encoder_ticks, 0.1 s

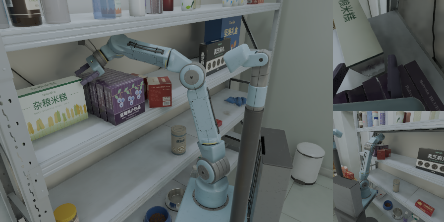R joints 34 13 41 68 -130 -64 -44, 605 84 597, 66 58 -48, 73 -65 22, 72. Torso joints 588. Base. Camera -17 860 869, 28 -86 -43, -95 -31 -2
2436,2190,2511,2823,564,1322,1553,72,588,0,0,2048

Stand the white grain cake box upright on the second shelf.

2409,2201,2507,2814,532,1328,1552,72,588,0,0,2048
